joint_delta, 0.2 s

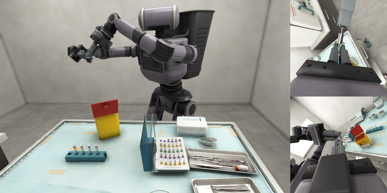R joints 90 31 -79 64 -13 60 141, 560 -45 343, -3 100 -3, 78 0 -62, 3. L joints 100 18 -65 88 -115 88 -27, 556 32 343, 66 -25 -71, -74 -3 -68, 11. Torso joints 376. Camera 820 861 435, -53 -76 -37, -80 60 -7

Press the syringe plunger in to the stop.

R500493500501500493500497 L500500500500500500500489
